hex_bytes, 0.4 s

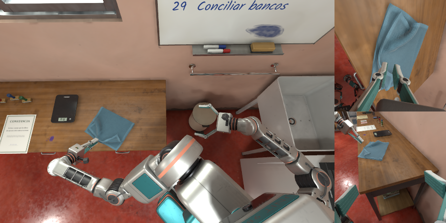R 172 869 230, -85 48 23, 18 -16 97, 144. L -468 1058 133, 32 75 57, 32 -65 68, 14. Camera 1942, 0 95 31, 100 0 0

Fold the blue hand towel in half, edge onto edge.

8017FF801801800800002625A0B980C2966D535E97
